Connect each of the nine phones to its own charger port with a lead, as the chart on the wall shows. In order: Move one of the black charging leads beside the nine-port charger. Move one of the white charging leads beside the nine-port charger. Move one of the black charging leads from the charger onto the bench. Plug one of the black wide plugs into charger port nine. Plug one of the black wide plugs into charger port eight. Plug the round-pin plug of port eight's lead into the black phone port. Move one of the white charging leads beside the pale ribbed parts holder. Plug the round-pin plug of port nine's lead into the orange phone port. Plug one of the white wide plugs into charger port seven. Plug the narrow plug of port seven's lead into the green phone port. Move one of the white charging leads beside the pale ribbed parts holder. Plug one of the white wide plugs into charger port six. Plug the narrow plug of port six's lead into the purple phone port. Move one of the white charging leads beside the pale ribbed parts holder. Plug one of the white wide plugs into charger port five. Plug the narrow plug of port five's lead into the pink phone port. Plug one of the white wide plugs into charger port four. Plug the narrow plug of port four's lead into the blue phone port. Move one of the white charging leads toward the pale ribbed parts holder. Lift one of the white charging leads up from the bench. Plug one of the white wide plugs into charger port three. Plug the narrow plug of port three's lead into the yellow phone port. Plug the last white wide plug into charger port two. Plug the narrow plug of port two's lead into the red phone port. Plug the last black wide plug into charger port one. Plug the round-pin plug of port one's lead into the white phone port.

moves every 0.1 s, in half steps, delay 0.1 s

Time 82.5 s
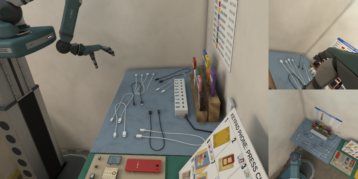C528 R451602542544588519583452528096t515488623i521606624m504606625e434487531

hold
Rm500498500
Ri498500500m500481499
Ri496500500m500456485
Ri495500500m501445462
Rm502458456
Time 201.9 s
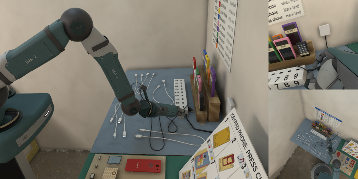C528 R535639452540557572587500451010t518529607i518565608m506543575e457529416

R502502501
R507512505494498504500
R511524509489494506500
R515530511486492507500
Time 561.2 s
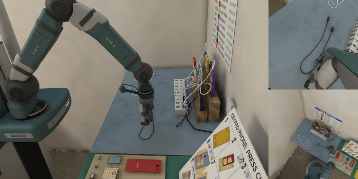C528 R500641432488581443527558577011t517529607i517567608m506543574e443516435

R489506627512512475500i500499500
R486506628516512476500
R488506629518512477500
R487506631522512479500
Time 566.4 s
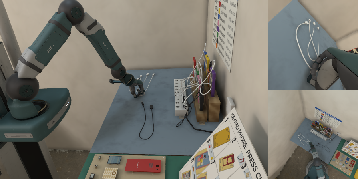C528 R496655517514599490563499578000t518540603i520553604m506543569e440526471

R497514492m500500497
R497508492m500500497
R497500492i499498502m500500497
R498492495t500501500m500501498
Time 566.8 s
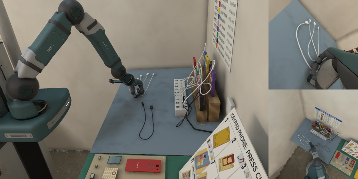C528 R496655517514599490563499578000t518540604i520553604m507543565e440526471

R501486498t500502500i500498501
R501476503t500503500i500497500m500501499
R501468507500498500500t500502500i500499500
R501452513t500501500i500500501m500500501
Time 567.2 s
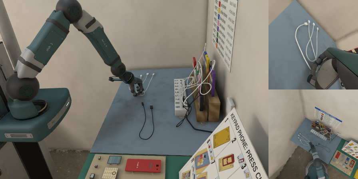C528 R496651517513599489563500578000t518540605i519552606m507545563e438524470

R502438522500496500500i500499500m500500502
R502430527500496500500m500500503
R501428529500496500500
R501428529500496500500t500502499
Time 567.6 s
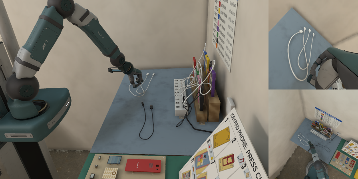C528 R496639521514599490561500579000t518540605i519552607m507544565e433518467

R501428529500496500500t500503499i500498499
R502428527500496500500i500497499m500500499
R503428525500496500500t501504499m500500498
R500422526499496502500t501504498i501496498
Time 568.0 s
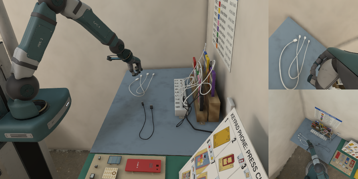C528 R497624527514598490558500581000t518540605i519552607m507544565e427513464

R500414526500496500500t501503499i501497499m500501497
R500412526500496500500t500501500i500499500m500500499
R502442516m500500502
Rm500499504
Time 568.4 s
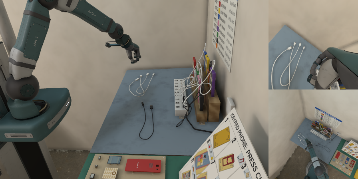C528 R497606532515598490556500583000t518540606i519552608m507545563e421509460

Rt500502499i500498499m500499504
hold
hold
R497514492500502500500t500499499i500501499m500500502
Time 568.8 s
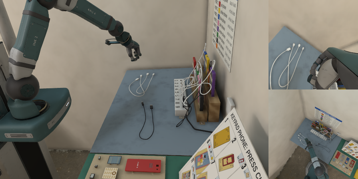C528 R497606532514598490556500583000t517540606i519552608m507544567e421508460

R493534484501504503500t500494502i499507500m500501503
R491558475503508503500t500490501i499511500m500501504
R488578465503510503500t500490502i498511501m499501504
R484590459505512504500i499507500
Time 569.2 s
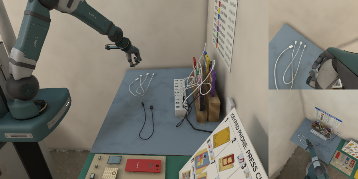C528 R495614529512599491559500580004t517534607i518560608m507544570e422509460

R483596456505512504500t500497499m500500502
R484596455504512506500
R485592457502512505500t500500499m500499501
R487580462503510503500m500499501
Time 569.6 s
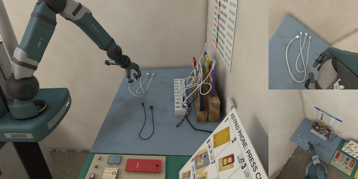C528 R492634520508599493566500575010t517529606i517565608m506544573e427513463

R489562469504508502500
R493538480502506501500m500500501
hold
R501502498
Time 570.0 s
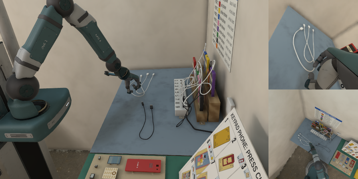C528 R490645515506600494570500571010t517529606i517565608m506544574e433517466

hold
Rt500502500i500498500
R505512509t500502499
R510528517t500501500i500499500
R509536519500498500500i500499500
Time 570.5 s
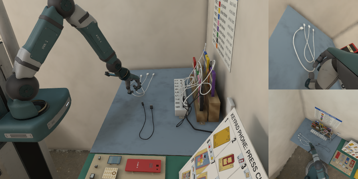C528 R491647516506600494570500571008t517531606i518564608m506544574e434518466

R505530513i500499500
R500524504t500501499i500498499
R500522500t500501500i500499500
R502522501t500501500i500498500
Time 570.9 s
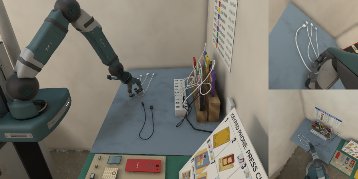C528 R492653518506600494569500572007t517531606i518563607m506544574e437523470

R500522500t501503499i501497499m500500498
R498516499t500500501i500500501m500500501
Rt500500501m500500501
Rm500500501
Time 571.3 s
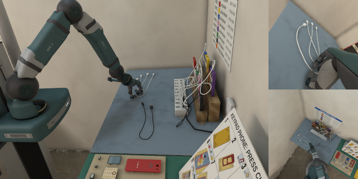C528 R492655519507600495570499572004t517533605i518561606m506544574e439525471

Rt500498501
Rt501501501i500500502
Rt500504501i500497502
Rt500504501
hold
Ri500496501
Rt500501500
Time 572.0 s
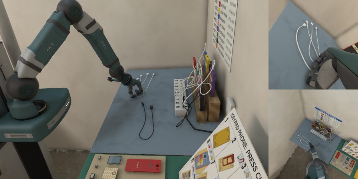C528 R492655519507600495570498572000t517537606i518559607m506544574e439525471

Rt500497500
Ri500496501
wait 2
Rt501501500i500500501
Rt501503499i500499500m500500498
Rt501505498i501497499m500500497
Ri501496499m500500497
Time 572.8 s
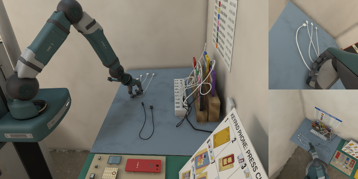C528 R492655519507600495570498572000t518536605i519557606m506544573e439525471

R496514494m500500497
Rt500502500m500500497
Rm500500497
Ri500498501m500500497
Rt500501500i500497501m500500497
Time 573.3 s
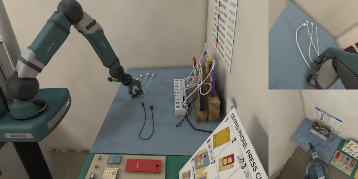C528 R492655519507600495570498572000t518540604i520554605m506544568e439525472

R496506494m500500497
R496500494t500502500m500500497
R496494494i500497500m500500497
R497486497t500503499m500501498
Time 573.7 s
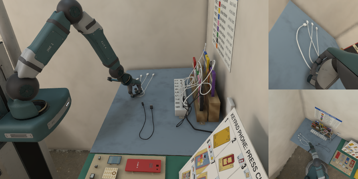C528 R492655519507600494569499572000t518540605i519553606m507544565e438525471

R500480500t500504498i500496499
R501476503m500501499
R503464510i501496499
R504446517500498500500
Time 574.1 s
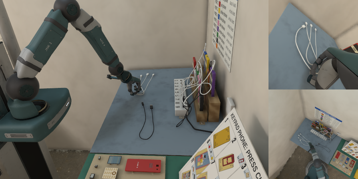C528 R492651519507600494569500572000t518540606i519552606m507545563e437523470

R506436522500496500500t501505498
R505432524
R505432526499496502500i500496498
R505432526
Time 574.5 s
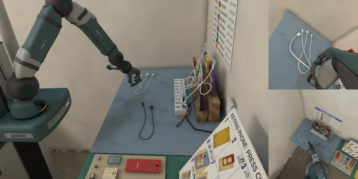C528 R493637523507600494568500573000t518540606i520552607m507545563e431517467

R505432524500496500500t500506497
R505430524
R505428524500498500500
R503424523500498500500i501495498
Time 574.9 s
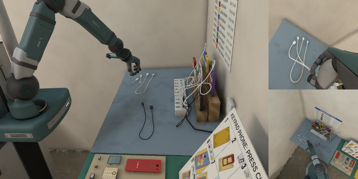C528 R494623528507600494566500575000t518540606i519552607m507545563e426512464

R503420523500498500500
R504414521500498500500
R504412521500498500500i501495497
R504412521500498500500
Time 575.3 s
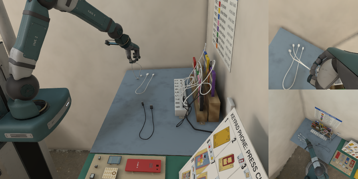C528 R495606533507600495565500576000t518540607i519551608m507545563e421508460

R503410519500498500500
R503410519500498500500
R503410519500498500500
R505412519500498500500
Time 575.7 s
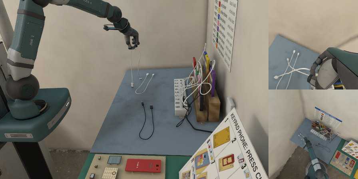C528 R496588537507600495564500577000t518540606i519551607m507545563e417506457

R505410519500498500500t501506497
R503410519500498500500
R504418517500498500500
R502428516
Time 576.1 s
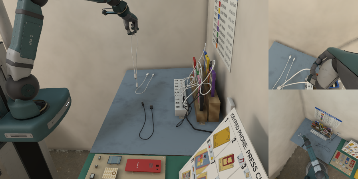C528 R496569540507600495563500578000t518541606i520551607m507545563e415505456

R502452512
R500478504
hold
hold
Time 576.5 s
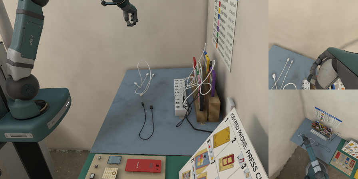C528 R497561542507600495562500578000t518541606i519551607m507545563e416505457

R500500500
hold
hold
Rt500501499i500499500
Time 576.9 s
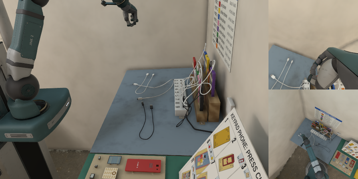C528 R497561542507600495562500578000t518541606i519551607m507545563e416505457

Rm500500502
R500502500t500500499i500500499
R499526502t500498500i500503500m500499504
R496558505t500493500i499509500m500500504
R494592508501502503500t500489501i498513501m500499505
